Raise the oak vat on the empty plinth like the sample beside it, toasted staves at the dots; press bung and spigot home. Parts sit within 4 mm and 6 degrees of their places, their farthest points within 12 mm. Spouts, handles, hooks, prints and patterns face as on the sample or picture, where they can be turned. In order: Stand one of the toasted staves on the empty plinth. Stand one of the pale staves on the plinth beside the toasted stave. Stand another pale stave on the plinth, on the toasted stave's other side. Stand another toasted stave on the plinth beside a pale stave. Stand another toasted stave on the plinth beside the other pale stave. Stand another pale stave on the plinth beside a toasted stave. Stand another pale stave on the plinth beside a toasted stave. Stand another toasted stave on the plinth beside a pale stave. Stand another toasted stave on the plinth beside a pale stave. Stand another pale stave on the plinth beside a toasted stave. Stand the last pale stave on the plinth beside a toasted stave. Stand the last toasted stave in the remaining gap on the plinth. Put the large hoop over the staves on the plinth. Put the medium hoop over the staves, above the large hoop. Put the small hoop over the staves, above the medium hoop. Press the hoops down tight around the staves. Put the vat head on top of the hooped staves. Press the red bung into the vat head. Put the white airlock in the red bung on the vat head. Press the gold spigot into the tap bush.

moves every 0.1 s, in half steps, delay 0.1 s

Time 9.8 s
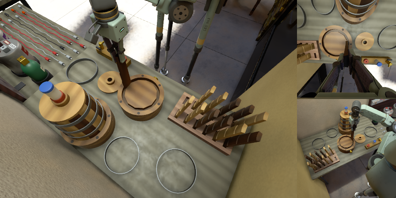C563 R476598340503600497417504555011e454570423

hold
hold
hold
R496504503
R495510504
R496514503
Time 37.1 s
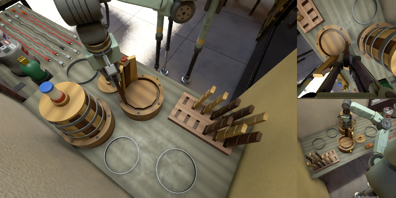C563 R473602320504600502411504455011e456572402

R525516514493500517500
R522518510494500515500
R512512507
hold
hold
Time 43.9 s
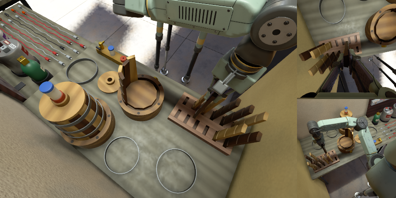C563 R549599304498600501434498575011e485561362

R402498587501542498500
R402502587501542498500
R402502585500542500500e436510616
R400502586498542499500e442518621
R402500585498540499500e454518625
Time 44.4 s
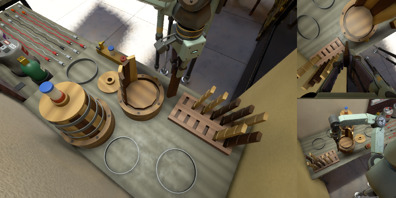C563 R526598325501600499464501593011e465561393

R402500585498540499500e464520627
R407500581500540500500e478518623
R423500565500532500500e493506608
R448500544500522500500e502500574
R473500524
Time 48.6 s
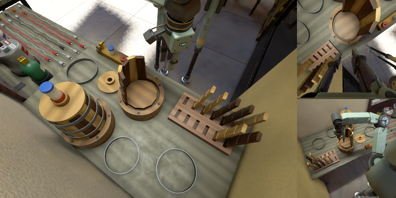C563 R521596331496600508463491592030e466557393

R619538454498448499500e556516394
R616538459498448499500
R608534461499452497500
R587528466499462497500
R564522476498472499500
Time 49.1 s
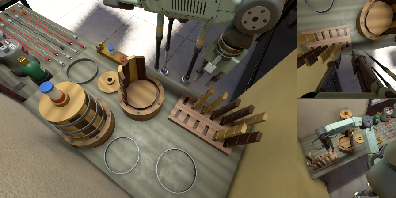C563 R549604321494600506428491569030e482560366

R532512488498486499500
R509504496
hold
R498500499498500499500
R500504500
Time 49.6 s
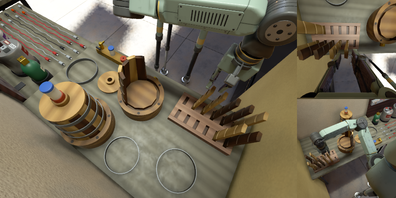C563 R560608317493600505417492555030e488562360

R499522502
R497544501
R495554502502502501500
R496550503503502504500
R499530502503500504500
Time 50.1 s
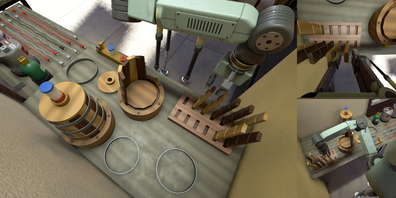C563 R560614317493600504417492555030e486565359

hold
hold
R497498501500500500470
hold
R500500500
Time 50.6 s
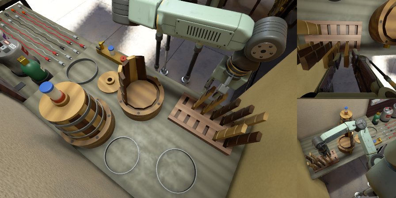C563 R559619317492599506418490556030e486566359

hold
hold
hold
hold
hold
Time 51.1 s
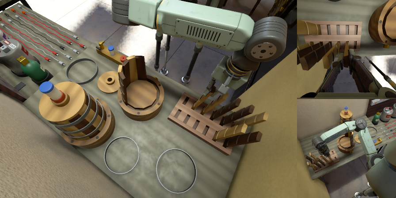C563 R559619317492599506418490556012e486566358

hold
hold
hold
hold
R500478500
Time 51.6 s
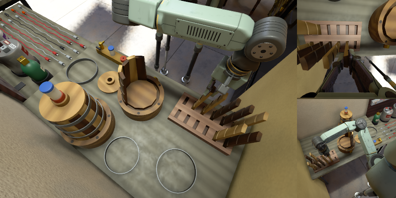C563 R559619317492599506418490556011e486566358

R500456500
R497440501498498499500e502484508
R489438499497494496500
R472448496497484494500
R450462495495470493500
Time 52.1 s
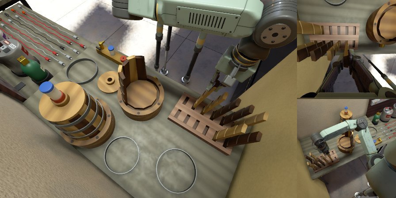C563 R559608317493600505416492554011e487562360

R421468490497454494500
R395468488498440495500
R380474486500430496500e440526551
R374484488499426497500e445516559
R374492488499426497500e452508562
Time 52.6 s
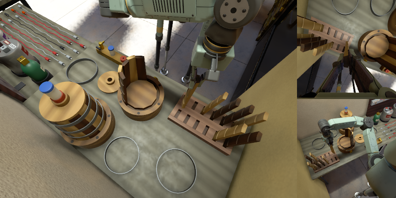C563 R536599314499600500401499513011e473568370

R371498486501422498500e458504564
R373500487501422498500e467506552
R373500487501424498500e475498550
R379500488502428496500e482500536
R388500488503432499500e490494531
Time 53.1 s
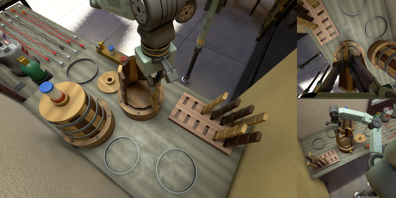C563 R503598311502600500415502447011e463570385

R412502490502446501500e496494516
R438500493500462500500
R468500496500478500500
hold
hold
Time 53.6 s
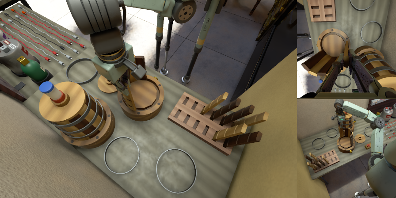C563 R482598309503600502444504417011e461570389

hold
hold
hold
R494504511
R491508520500498500500
R492512518e491500520
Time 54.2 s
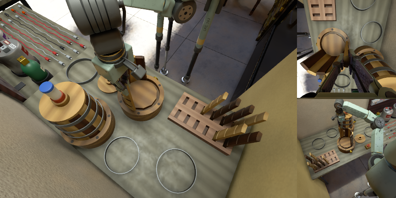C563 R482598309502600503445503417011e461570390

R496512507e498492512
R496508495e504486505
R493506492e506486501
R497506494
R500510500496500503500
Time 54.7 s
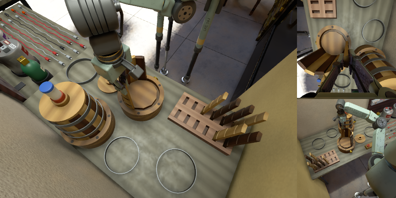C563 R480601311503600503445504416011e460569393

R508512511492500507500
R513514521486500508500
R515516522485500510500
R512518520486500508500
R508512511
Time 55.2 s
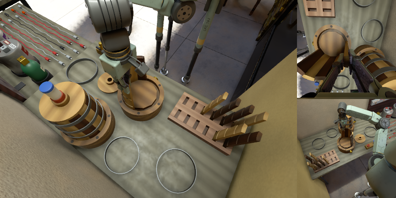C563 R483604315497600496445495416011e458569400

hold
hold
hold
R500502500500500500515
hold
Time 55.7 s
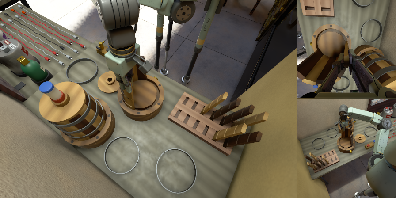C563 R484606316495600492446491417011e457570402

hold
hold
hold
hold
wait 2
R501470503
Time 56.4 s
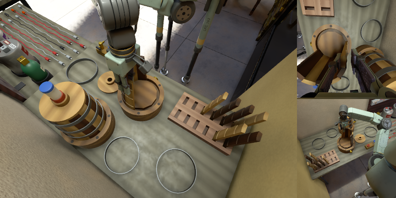C563 R484606316495600492446491417026e457570403

R504444505500502500504
R517440502500508500500
R534458501500516500500
R562472495500530500500
R588484494501544498500
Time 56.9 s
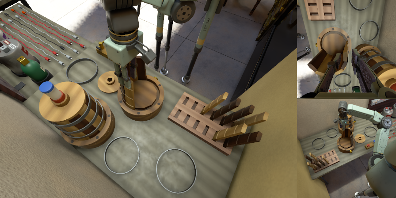C563 R487595316495600492441491420030e460564401

R610496492501558498500e532476447
R624506491500566500500e532492429
R628516491500568500500e538496423
R631520490501570498500e544502417
R627524490501568498500e546506416
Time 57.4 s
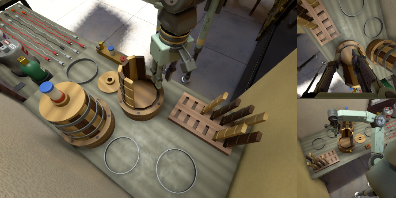C563 R516595314492600496409491460030e469558387

R627528490499568497500e553508417
R626530492498568499500e558514416
R626530492498568499500e566510422
R624532491499568497500e570516422
R612530491499562497500e568516435
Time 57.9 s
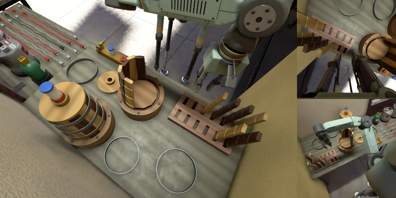C563 R549602312492600501402492520030e484560365

R588524494499548497500e556506456
R562516495498534499500e542498473
R531508497498518499500e520498488
hold
hold
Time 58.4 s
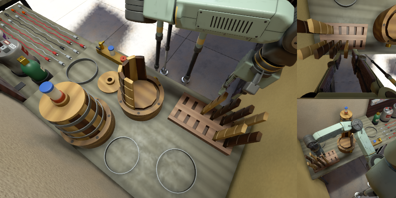C563 R570608310493600504417492555030e497561354

hold
R499522502
R496546503502502501500
R494556503504502502500
R495546502503500504500
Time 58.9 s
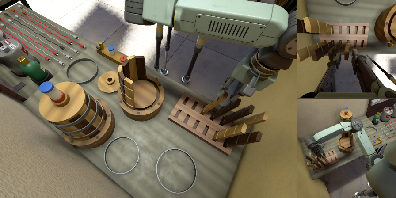C563 R570612311493600504417492555030e496563353

R496528503
R500510500502500501500
hold
R500500500500500500470
hold
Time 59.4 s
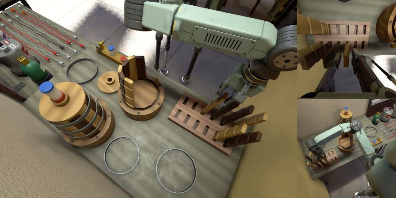C563 R569619311492599506417490555030e496565352

hold
hold
hold
hold
hold
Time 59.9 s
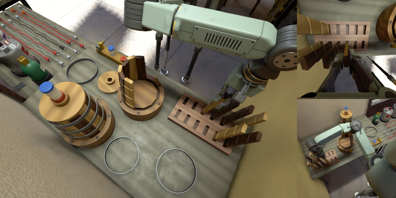C563 R569619311492599506417490555012e496565352

hold
hold
hold
hold
hold
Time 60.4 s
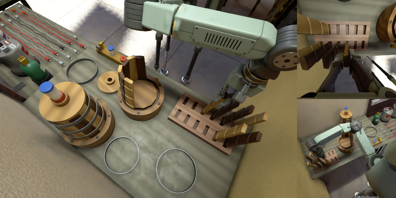C563 R569619311492599506417490555011e496565352

R500478500
R500456500
R499442502500502500500
R495438504498504499500
R481450510496514495500e477496517
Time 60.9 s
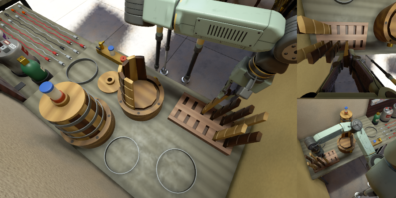C563 R569612311492599506418490556011e497562353

R464466519493526492500e451514523
R439470532495544493500e431506546
R418468546497558496500e425486573
R406470555498568499500e420488586
R396478559498576499500e418506587
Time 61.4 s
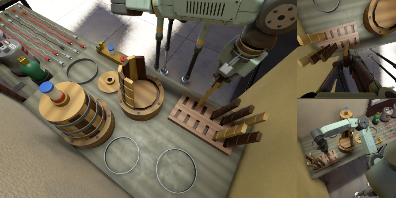C563 R557601317498600502438497578011e484561364

R389488560498580499500e417510600
R389496560498578499500e427502615
R393500562498578499500e439494626
R390500563497580501500e452494633
R397500558497574501500e468496624
